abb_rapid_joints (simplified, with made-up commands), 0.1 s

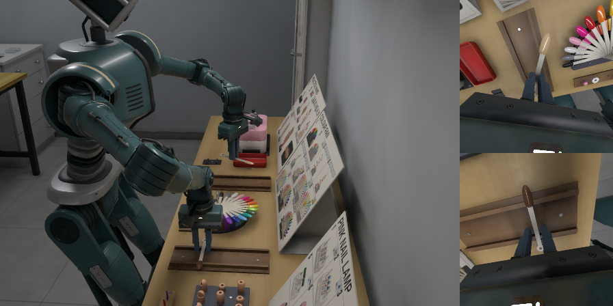R joints 79 48 -121 122 -120 63 -6, 315 -190 26, 1 -1 -100, -100 0 -1, 20. L joints 57 54 -74 121 68 -90 34, 368 206 118, 0 0 -100, -50 -86 0, 8. Torso joints 420. Base. Camera 486 -1242 781, -8 91 -41, 100 8 -1
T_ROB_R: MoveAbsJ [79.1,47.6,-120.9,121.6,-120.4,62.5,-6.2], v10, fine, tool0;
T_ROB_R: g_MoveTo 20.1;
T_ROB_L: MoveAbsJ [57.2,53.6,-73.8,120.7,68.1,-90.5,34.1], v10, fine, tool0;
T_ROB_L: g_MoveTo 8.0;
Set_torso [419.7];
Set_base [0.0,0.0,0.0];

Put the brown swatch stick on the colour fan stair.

T_ROB_R: g_MoveTo 0.1;
T_ROB_L: g_MoveTo 0.1;
Set_base [-0.1,-0.2,0.0];
